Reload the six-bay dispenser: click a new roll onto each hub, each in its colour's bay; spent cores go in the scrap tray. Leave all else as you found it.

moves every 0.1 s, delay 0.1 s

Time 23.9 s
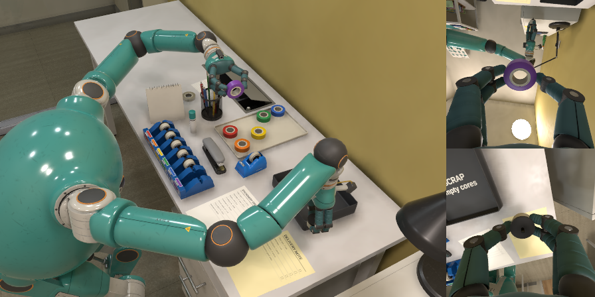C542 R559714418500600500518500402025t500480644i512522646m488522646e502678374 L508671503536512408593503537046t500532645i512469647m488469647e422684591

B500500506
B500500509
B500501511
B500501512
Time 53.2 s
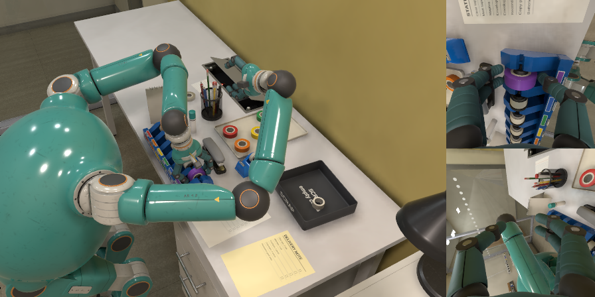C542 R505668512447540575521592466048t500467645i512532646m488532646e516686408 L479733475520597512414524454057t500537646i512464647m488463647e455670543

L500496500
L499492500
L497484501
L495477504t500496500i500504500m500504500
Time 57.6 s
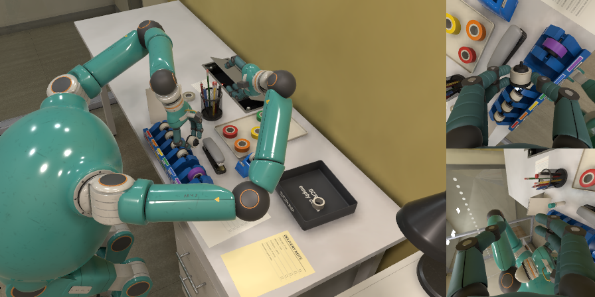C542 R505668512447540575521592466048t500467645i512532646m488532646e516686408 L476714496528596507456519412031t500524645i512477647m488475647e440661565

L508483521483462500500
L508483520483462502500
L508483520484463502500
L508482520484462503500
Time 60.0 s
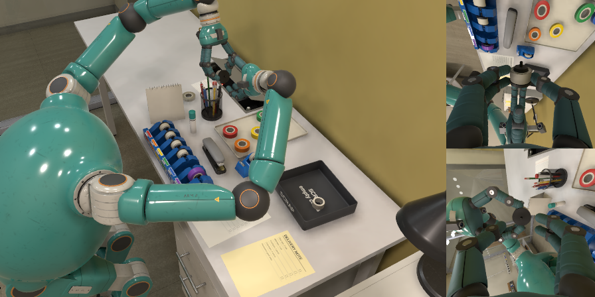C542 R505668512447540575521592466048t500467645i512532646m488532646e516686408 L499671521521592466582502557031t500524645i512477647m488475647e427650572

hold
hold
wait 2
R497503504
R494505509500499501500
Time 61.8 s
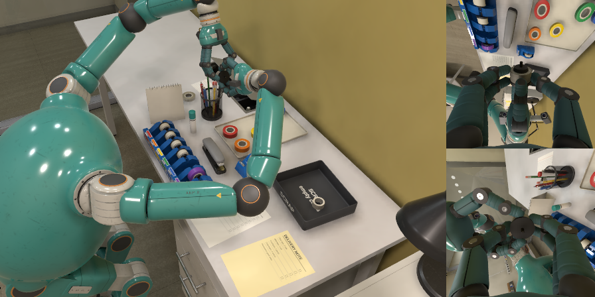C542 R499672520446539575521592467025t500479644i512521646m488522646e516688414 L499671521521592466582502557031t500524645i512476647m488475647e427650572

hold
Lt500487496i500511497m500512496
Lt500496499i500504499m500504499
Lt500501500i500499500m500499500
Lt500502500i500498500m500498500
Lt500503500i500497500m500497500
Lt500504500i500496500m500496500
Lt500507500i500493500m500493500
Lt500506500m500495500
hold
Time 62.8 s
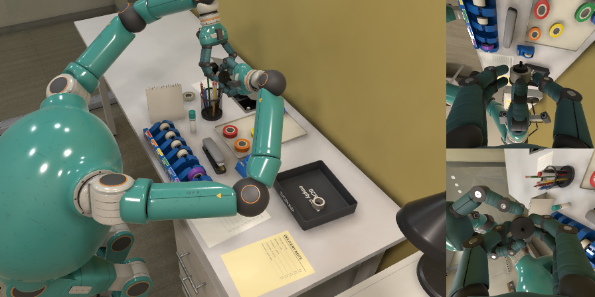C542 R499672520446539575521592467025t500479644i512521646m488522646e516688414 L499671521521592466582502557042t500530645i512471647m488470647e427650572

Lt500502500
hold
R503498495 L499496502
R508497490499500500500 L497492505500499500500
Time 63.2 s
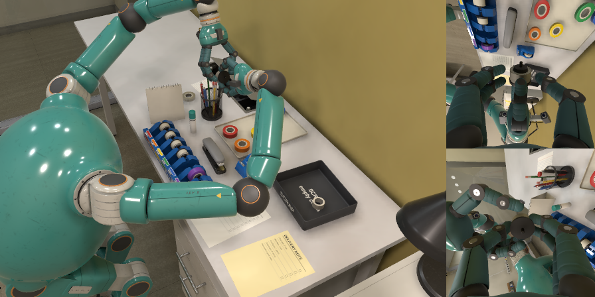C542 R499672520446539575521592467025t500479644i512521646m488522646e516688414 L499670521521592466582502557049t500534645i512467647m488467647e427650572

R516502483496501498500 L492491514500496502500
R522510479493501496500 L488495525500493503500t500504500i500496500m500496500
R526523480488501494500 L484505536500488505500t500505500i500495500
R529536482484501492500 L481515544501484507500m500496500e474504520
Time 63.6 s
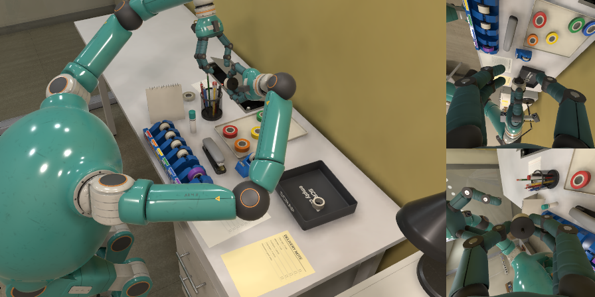C542 R507675512448546572524588460025t500479644i512521646m488522646e516687410 L495668529521592467577505563053t500535645i512466647m488465647e423649574

R531541482482502491500 L479520549501483508500e470506521
R532541480481502490500 L479520548501482508500
R534538478481502490500 L479521549501481508500
R535536476482503490500 L479521550501481507500
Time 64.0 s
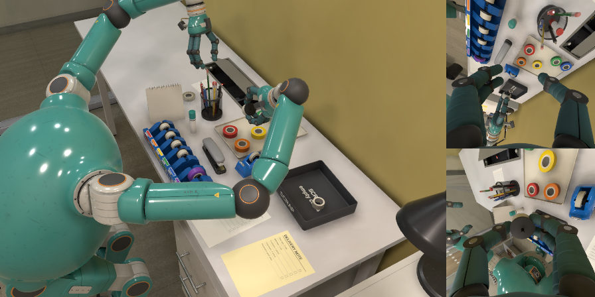C542 R521693503458571557534570438025t500479644i512521646m488522646e516684409 L486676550518595474557512582058t500538645i512463647m488463647e411652583

R536534475482503489500 L478520549501482507500
R537532473482503489500 L478520549502482507500
R538529472482503489500 L479520550502481506500
R539526471482503489500 L479520549502481506500
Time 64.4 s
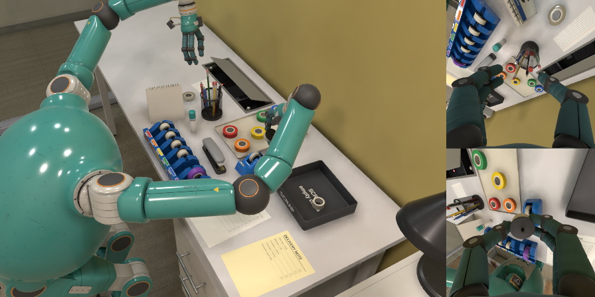C542 R538708491473589537540545420025t500479644i512521646m488522646e515682410 L477685572515597480530514594058t500538645i512463647m488463647e400657589

R539523470482503488500t500541474i500464481m500463481 L479519549502481506500e479506506
R540522469482503488500 L479520550502481505500e480505505
R538519471483503489500 L479519549502481504500e481505504
R533517474485503490500 L478519550503480505500
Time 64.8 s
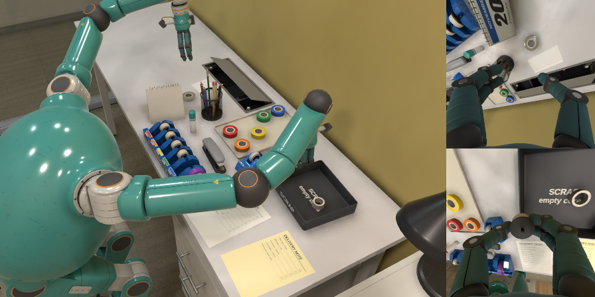C542 R556718477490599512541515410025t500479644i512521646m488522646e515679413 L467694594512598487501513599058t500538645i512463647m488463647e390660592

R522514483491502493500 L479518549503481505500
R512511491495501496500 L479519549503481504500
R505507497 L478519550503480503500
R501502500 L478518550503481503500
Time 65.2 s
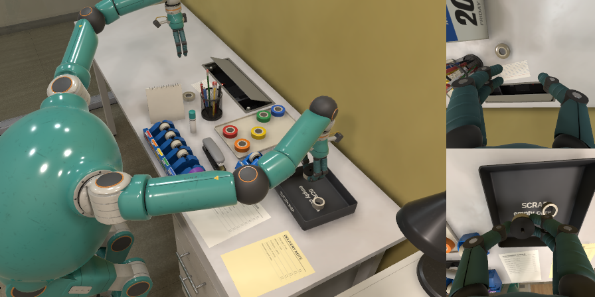C542 R565724471499600500539500408025t500479644i512521646m488522646e515680416 L458702617509599493471509595058t500538645i512463647m488463647e385663594

L479518549503481503500
L479518549504481503500
L480518548504481502500
R500500500 L481516544503483501500
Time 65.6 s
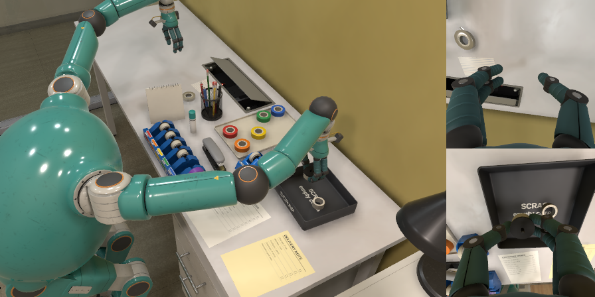C542 R565724471499600500539500408025t500479644i512521646m488522646e515680416 L448710639506600500444503583058t500538645i512463647m488463647e385666595

L486511532503487501500
L492507519502492501500
L496503509
L499501503501499500500
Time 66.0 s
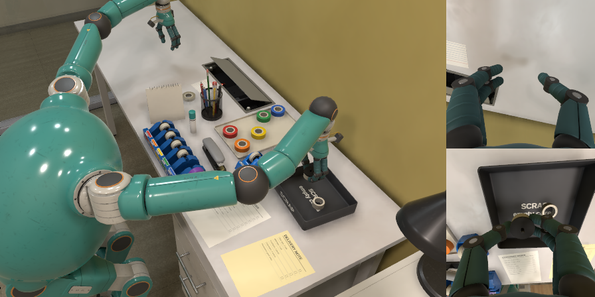C542 R565724471499600500539500408025t500479644i512521646m488522646e515680416 L443715651504600503431501572058t500538645i512463647m488463647e389669595

hold
hold
hold
R500506501499500499500
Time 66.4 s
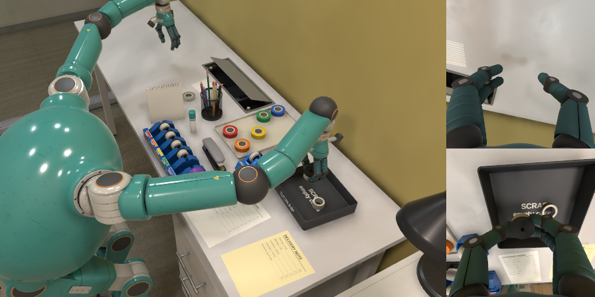C542 R565724471499600500539500408025t500479644i512521646m488522646e515680416 L443715651504600504430500572058t500538645i512463647m488463647e389669595

R500513501
R500521500499500499500
R500526500
R500524500499500500500
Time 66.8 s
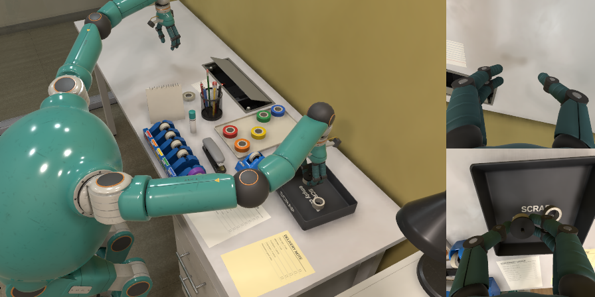C542 R565731471501600499539499408025t500479644i512521646m488522646e516682415 L443715651504600504430500572058t500538645i512463647m488463647e389669595

R500519500
R500514500
R500511500
R500514500
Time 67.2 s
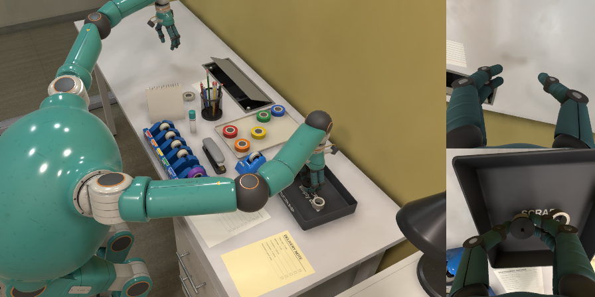C542 R565737471501600498539498408025t500479644i512521646m488522646e516686415 L443715651505600504430500572058t500538645i512463647m488463647e389669595

R501507500
R500502500
hold
hold
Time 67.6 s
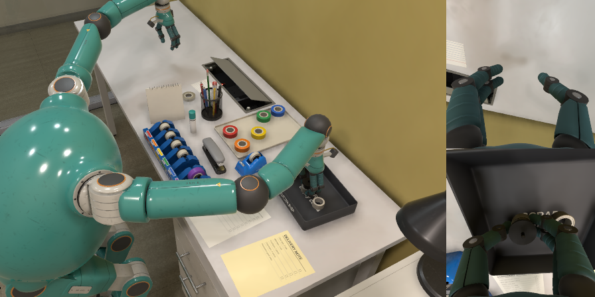C542 R565740471501600498539498408025t500479644i512521646m488522646e516687415 L443715651505600504430500572058t500538645i512463647m488463647e389669595

R500501500t500539477i500465482m500465482
R500499500t500529486i500475489m500474489
Rt500510496i500491497m500491497
Rt500499500i500501500m500501500
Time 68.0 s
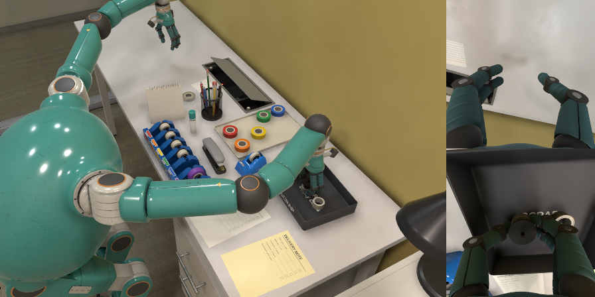C542 R565740471501600498539498408026t500479644i512521646m488522646e516687415 L443715651504600504430500572058t500538645i512463647m488463647e389669595

Rt500498500i500502500m500502500
Rt500498500i500503500m500503500
Rt500497500i500503500m500503500
Rt500494500i500507500m500506500
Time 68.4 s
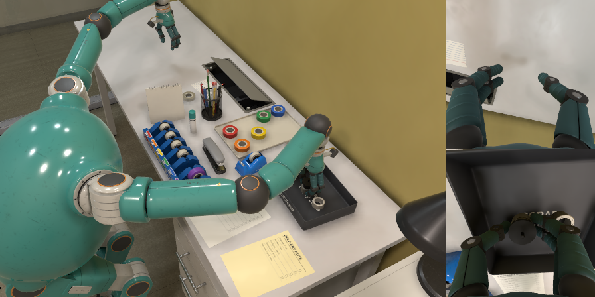C542 R565740471501600498539498408032t500476645i512524646m488526646e516687415 L443715651504600504430500572058t500538645i512463647m488463647e389669595

Rt500494501i500505500m500504500
hold
hold
R500499500
R500494500
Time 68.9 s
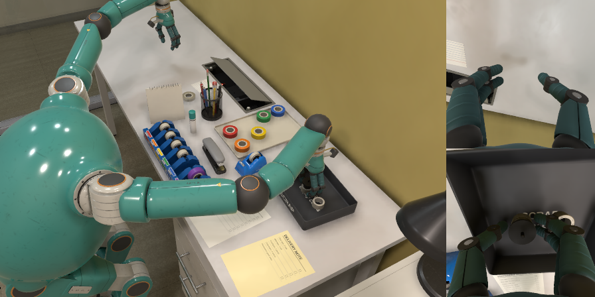C542 R565740471501600498539498408043t500470645i512530646m488530646e516687415 L443715651505600504430500572058t500538645i512463647m488463647e389669595

R500489500
R500487500
R500488500
R500493500
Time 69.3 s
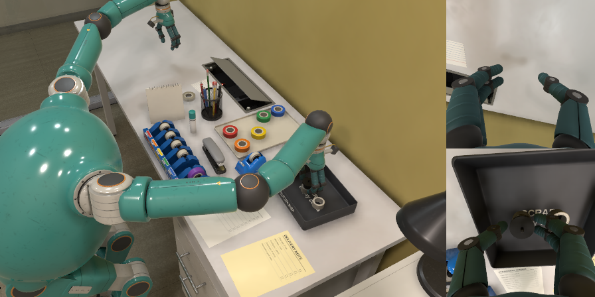C542 R565736471501600498539498408043t500469645i512530646m488530646e516685415 L443715651505600504430500572058t500538645i512463647m488463647e389669595

hold
hold
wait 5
R500500501
hold
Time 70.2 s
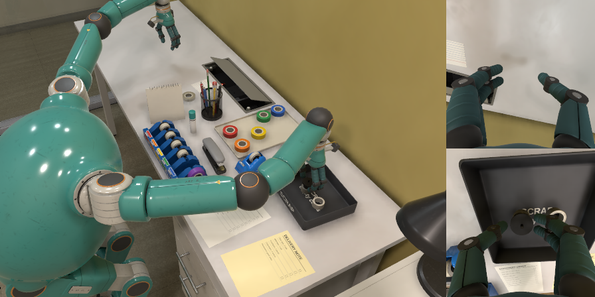C542 R565734471501600498539498408043t500469645i512530646m488530646e516684415 L443715651504600504430500572058t500538645i512463647m488463647e389669595

R500500500
hold
Rt500504500i500496500m500496500
R501500500500500502500t500512500i500488500m500488500
R501500500499500505500t500512500
R501500500499500506500t500511500i500488500m500488500
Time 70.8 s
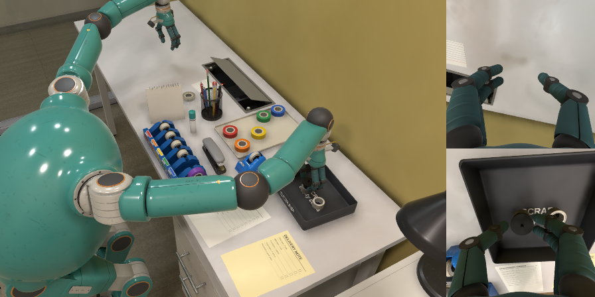C542 R565734471499600498539498408036t500473646i512526647m488526647e516684416 L443715651505600504430500572058t500538645i512463647m488463647e389669595

R501501500499500506500t500503498i500498499m500499499
Rt500507497i500496498m500497498
Rt500510496i500494497m500494497
hold
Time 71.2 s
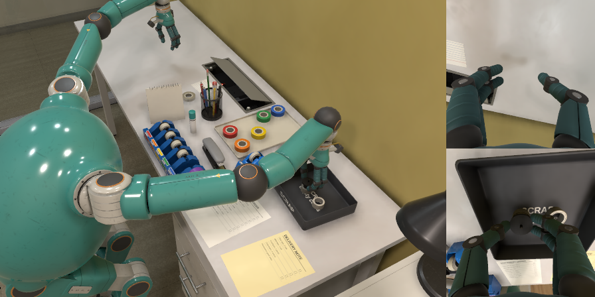C542 R565734471492600497539500408032t500475646i512524647m488524647e515684422 L443715651504600504430500572058t500538645i512463647m488463647e389669595

hold
hold
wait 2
R500497500
R500492500
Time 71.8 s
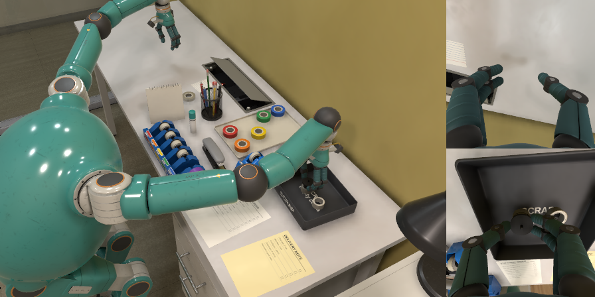C542 R565734471492600497539500408032t500476646i512524647m488524647e515684422 L443715651505600504430500572058t500538645i512463647m488463647e389669595

R499483501501500501500
R496475504502500501500
R487475511506499504500
R477479518510499507500
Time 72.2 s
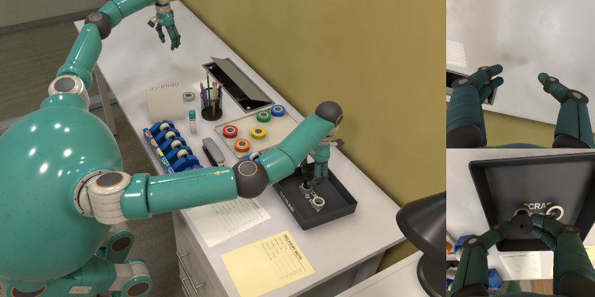C542 R564727472491600498539502408032t500476646i512524647m488524647e515681422 L443715651504600504430500572058t500538645i512463647m488463647e389669595

R468485526515499510500
R462489532519499512500
R459489535521498514500e501511484
R459486535522498514500
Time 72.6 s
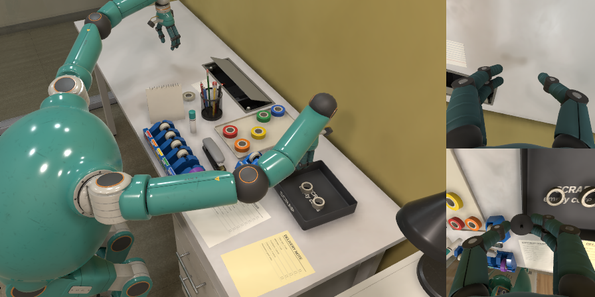C542 R551720483477596519539527412032t500476646i512524647m488524647e516682417 L443715651505600504430500572058t500538645i512463647m488463647e389669595

R459482533523499513500
R460478532523499513500
R462474530524499514500
R464472529525499514500
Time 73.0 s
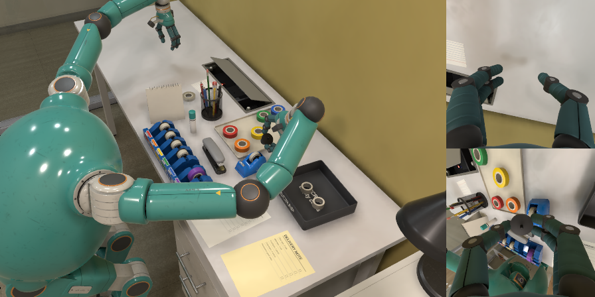C542 R532712498459578547533561428032t500476646i512524647m488524647e516688411 L443715651504600504430500572058t500538645i512463647m488463647e389669595

R466470526525500513500
R468467522525500513500
R470465518526500513500
R473465515526501512500
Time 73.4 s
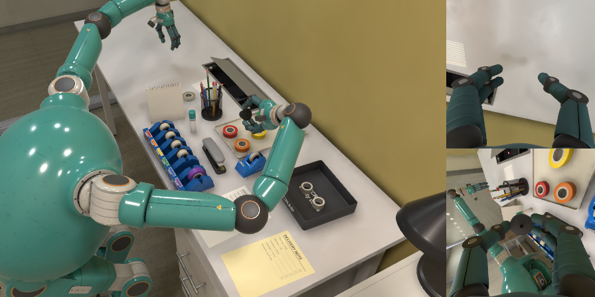C542 R516698510446546570518588456032t500476646i512524647m488524647e515698407 L443715651505600504430500572058t500538645i512463647m488463647e389669595

R477464511525502512500
R480465507524502512500
R483470506521501510500
R486477506517501508500e495520505
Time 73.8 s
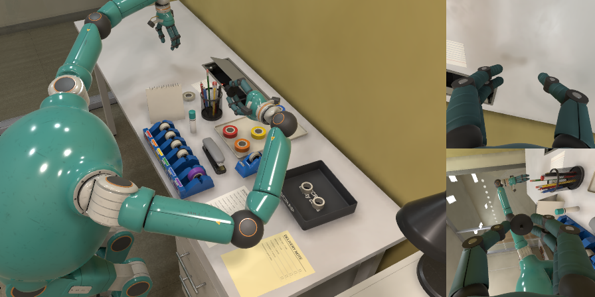C542 R505681515443507582500600492032t500476646i512524647m488524647e513710405 L443715651505600504430500572058t500538645i512463647m488463647e389669595

R490486507510501505500e497511505
R493494506504500502500
hold
R499500502
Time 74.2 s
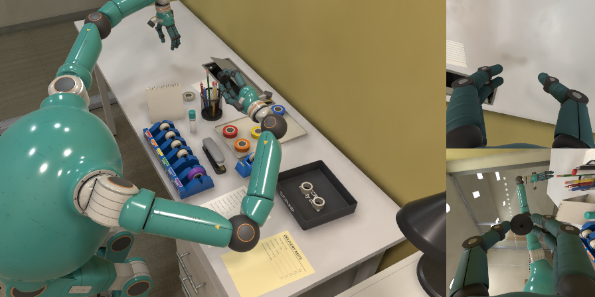C542 R501673518444489582492599508032t500476646i512524647m488524647e512716408 L443715651505600504430500572058t500538645i512463647m488463647e389669595

hold
R500500500
hold
B500498493
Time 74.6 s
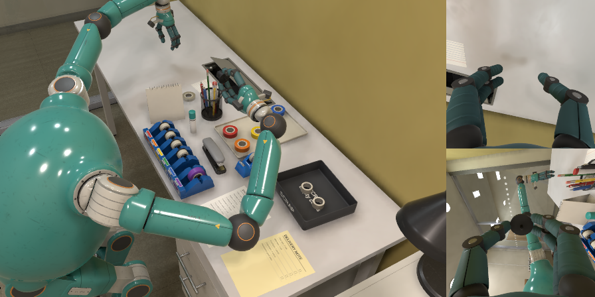C542 R501673518444488582492599508032t500476646i512524647m488524647e512716408 L443715651504600504430500572058t500538645i512463647m488463647e389669595

B500494481
B500490467
B500486455
B499482445
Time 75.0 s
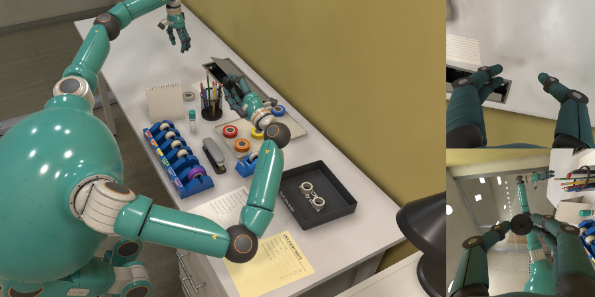C542 R506673507450489586493599509032t500476646i512524647m488524647e510716399 L459715644505600504436500577058t500538645i512463647m488463647e398669593

B499479437
B499478430
B499477427
B498477427
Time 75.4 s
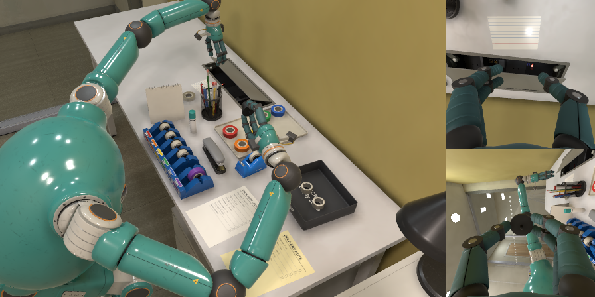C542 R518673473468489594494599510032t500476646i512524647m488524647e501716368 L499715617505600503452500588058t500538645i512463647m488463647e428669580

B498478429
B499479433
B499481440
B499484450
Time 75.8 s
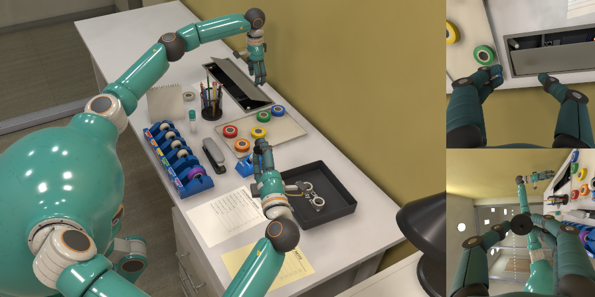C542 R523673435488488599497599511032t500476646i512524647m488524647e483716336 L534715579506600502472500596058t500538645i512463647m488463647e458669558

L499500501 B500488460
B500492473
B500496486
hold
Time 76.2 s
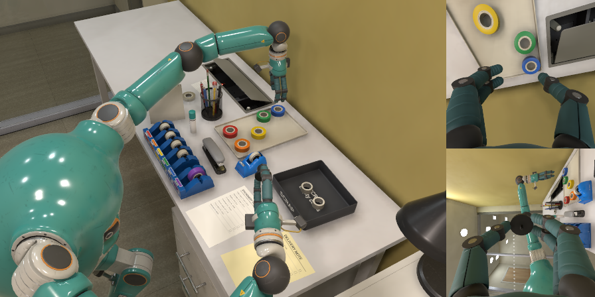C542 R522673415499488599498599512032t500476646i512524647m488524647e470716319 L549715558506600501483500598058t500538645i512463647m488463647e473669543

hold
hold
hold
hold
hold
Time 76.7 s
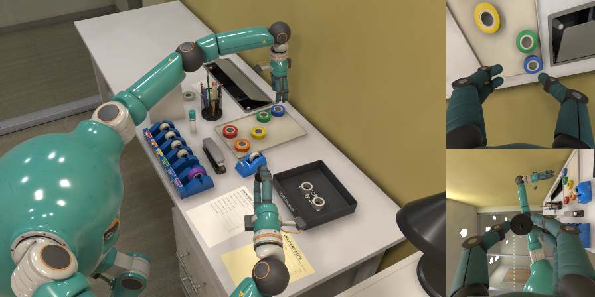C542 R522673416499489599498599511032t500476646i512524647m488524647e469716318 L549715558506600501483500599058t500538645i512463647m488463647e473669542

L500501501
L502503504
L503507509
L506514515
L508520520
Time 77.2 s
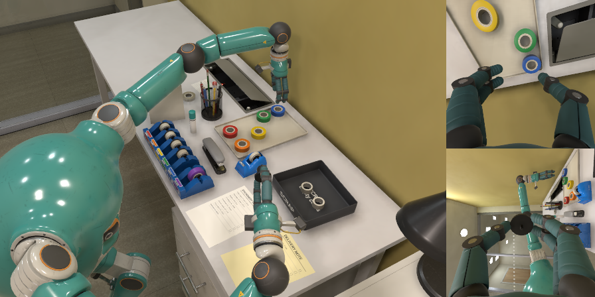C542 R522673415499489599498599511032t500476646i512524647m488524647e469716318 L550716560506600501483500599058t500538645i512463647m488463647e475669541

L507523518
L505521513
L503515507
L501509502
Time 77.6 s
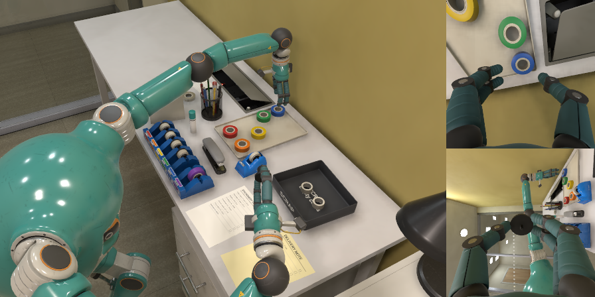C542 R522673416499489599498599511032t500476646i512524647m488524647e469716318 L553725567506600501483500599058t500538645i512463647m488463647e482675536

hold
L500501500
hold
hold
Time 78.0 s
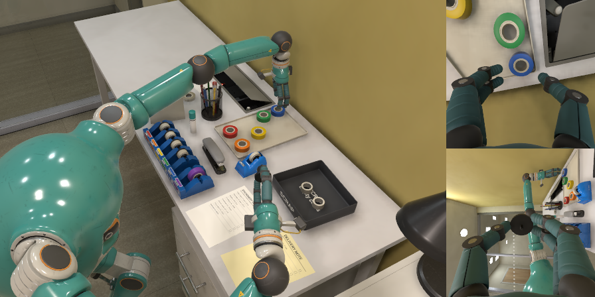C542 R522673415499489599498599511032t500476646i512524647m488524647e469716318 L553728567506600501483500599058t500538645i512463647m488463647e482676536

hold
L500506501
L500513501
L500520501
L500522500
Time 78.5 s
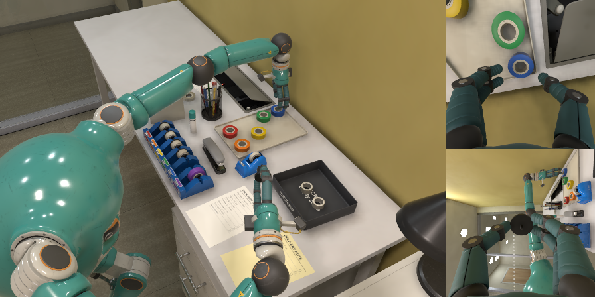C542 R522673415499489599498599511032t500476646i512524647m488524647e469716318 L553731568506600501483500599058t500538645i512463647m488463647e482678536

L501515495
L502507490
L502503488
L501503489
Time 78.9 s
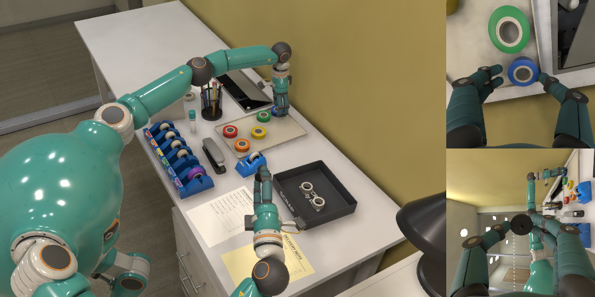C542 R522673416499489599498599511032t500476646i512524647m488524647e469716318 L554737566506600501483500599059t500539645i512463647m488463647e480680538

L501504493
L500504499t500496500i500504500m500504500
L500504501t500488500i500512500m500512500
Lt500488500i500512500m500512500
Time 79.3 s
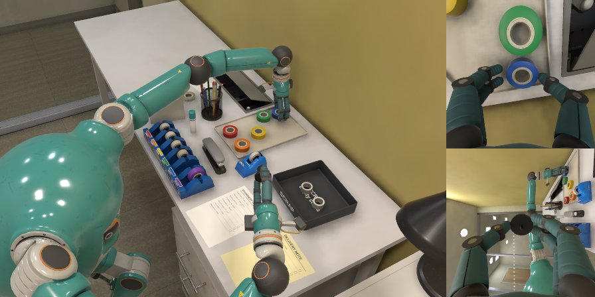C542 R522673415499489599498599511032t500476646i512524647m488524647e469716318 L554739563506600501483500599058t500538645i512463647m488463647e479680539

L500501500t500488500i500508500m500513500
Lt500496499i500503499m500502499
Lt500490497i500507498m500506498
Lt500484495i500512497m500511496
Li500513497m500512497
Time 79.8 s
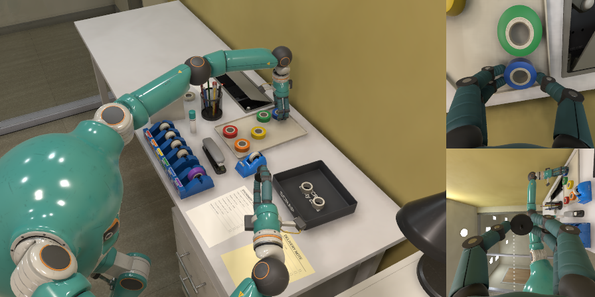C542 R522673415499489599498599511032t500476646i512524647m488524647e469716318 L554739563506600501483500599048t500533646i512468647m488469647e479680539

Lt500483496i500514497m500513497
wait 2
L500495500
L500488499
L499480494498502500500
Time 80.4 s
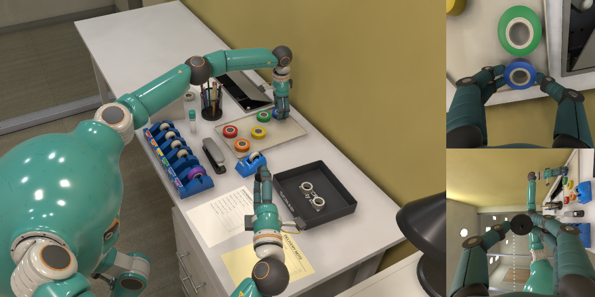C542 R522673416499489599498599511032t500476646i512524647m488524647e469716318 L554738563506600501483500599046t500532646i512468647m488469647e479680539

L497476485496505500500
L494480471492510499500
L492487458489514498500
L491491450487516498500
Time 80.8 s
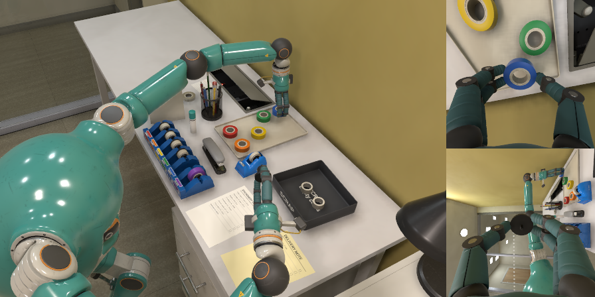C542 R522673415499488599498599511032t500476646i512524647m488524647e469716318 L552729553507599492494509599046t500532646i512468647m488469647e476676541

L491492447485517497500
L490491445484518496500
L489489446485518495500
L489487446484518494500e489496506
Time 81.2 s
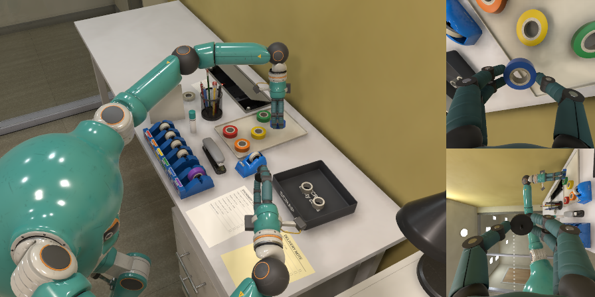C542 R522673416499488599498599511032t500476646i512524647m488524647e469716318 L548726529506595469521529593046t500532646i512468647m488469647e469674546

L490486447484517493500e493495504
L490484448484516492500
L489482448484516491500
L489480449484516489500
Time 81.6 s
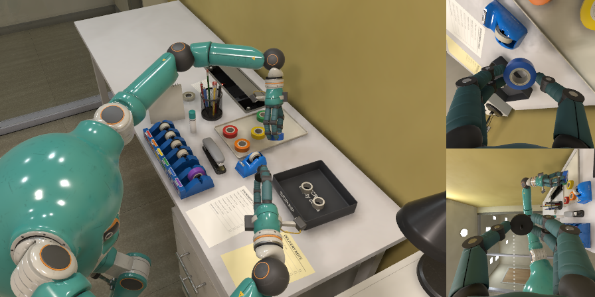C542 R522673415499488599498599511032t500476646i512524647m488524647e469716318 L543719506506584446547545576046t500532646i512468647m488469647e465673549

L489478449484515488500
L489477451484514488500
L488475452483514487500
L488474453483513486500
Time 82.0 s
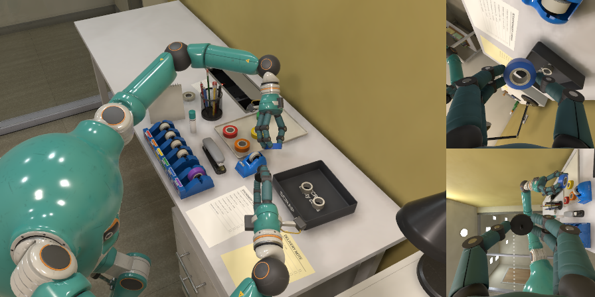C542 R522673416499488599498599511032t500476646i512524647m488524647e469716318 L538709483505568427570550551046t500532646i512468647m488469647e464673550

L488472454483512485500
L487470454483512483500
L487468456483511483500
L487467458482509482500e503500498
